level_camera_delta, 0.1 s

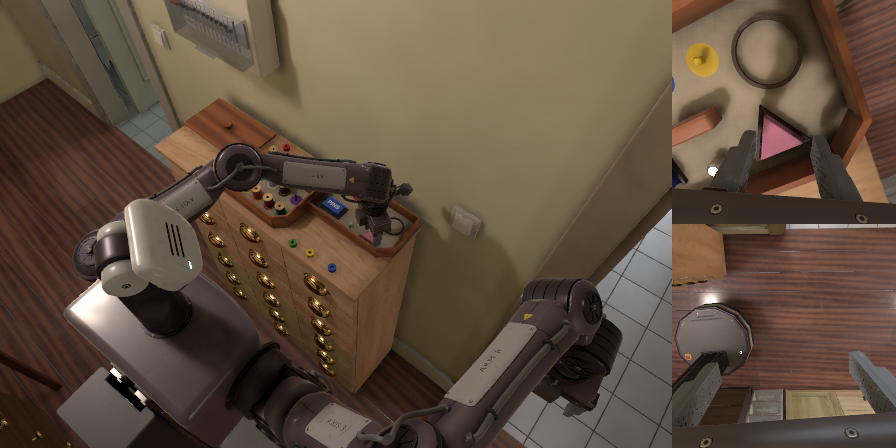R 318 809 212, 0 100 0, 80 0 -59, 110. L 74 1042 679, 0 100 0, 34 0 -94, 47. Base. Camera 1087, -2 83 56, 100 2 0

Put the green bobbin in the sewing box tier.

R500500500 L485472500501497497486 B500500500
